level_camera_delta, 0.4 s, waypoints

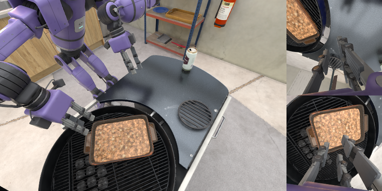R -230 433 215, 31 95 6, 92 -29 -25, 27. L -56 424 503, 34 90 -27, 9 26 96, 25. Camera 624, -2 79 62, 100 2 0

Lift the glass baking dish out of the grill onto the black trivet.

R514569451526564499500 L455565436485484489500
